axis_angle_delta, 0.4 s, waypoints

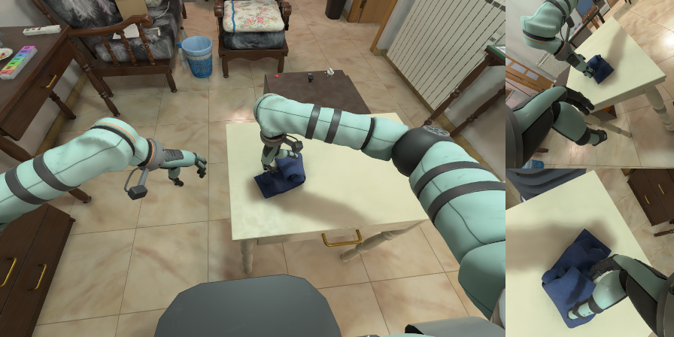R 482 -145 842, 10 -68 -72, -11 71 -69, 65, tips 13 -1 105, 18 77 107, 3 77 106. L 423 113 897, 0 0 -100, -45 89 0, 40, tips 12 -13 105, 18 -66 106, 3 -66 105. Base. Head -6 49. Camera 136 -7 1354, 55 -7 -83, -10 -99 1

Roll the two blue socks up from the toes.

right position: -0.2 1.7 2.1; rotation: 0.99 0.07 -0.09 6.0; gripper: 7.3; thumb: 0.0 -0.3 -0.1; index: 0.0 0.5 -0.1; middle: 0.0 0.5 -0.1
left position: 0.0 0.1 0.0; gripper: 4.1; thumb: 0.0 0.0 0.1; index: 0.0 0.0 0.0; middle: 0.0 0.0 0.0
base: 0.0 0.1 0.0
